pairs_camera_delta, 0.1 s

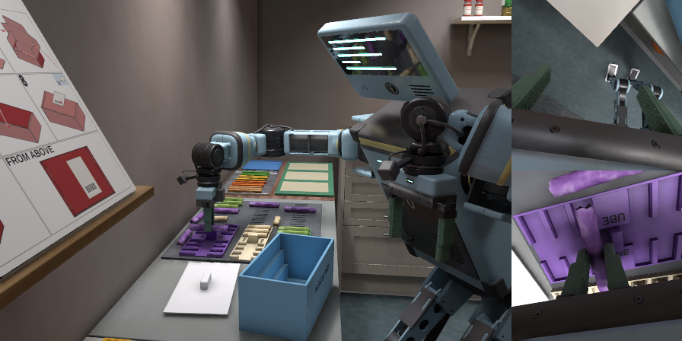R -135 160 1437, 0 98 21, 14 -20 97, 20. L 271 119 833, 0 98 21, -36 -20 91, 110. Base. Camera 519, 0 -98 -21

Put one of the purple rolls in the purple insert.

R: position x=-4 y=+6 z=-5 rotation rx=-0.2 ry=-0.1 rz=+0.3 grip=-1 | L: position x=+0 y=+0 z=+1 | base forward=+0 left=+0 turn_left=+0.0
